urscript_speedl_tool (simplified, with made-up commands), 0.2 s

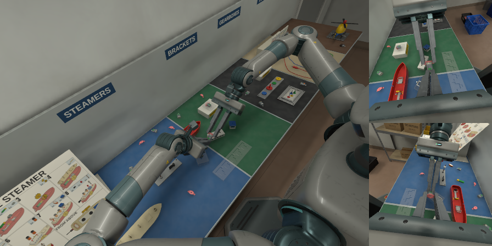R 53 643 482, -50 70 -51, -72 -1 70, 23. L 26 668 454, 49 71 50, 71 0 -70, 5. Base. Camera 786, -8 76 65, 99 11 0

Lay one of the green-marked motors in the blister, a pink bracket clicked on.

right: speedl(in_tool([-0.002, 0.000, 0.038, 0.00, 0.00, 0.00]), a=5)
right: rq_move(230)
left: speedl(in_tool([0.033, 0.000, 0.000, 0.00, 0.00, 0.00]), a=5)
left: rq_move(255)
set_base([0.000, 0.000, 0.00])
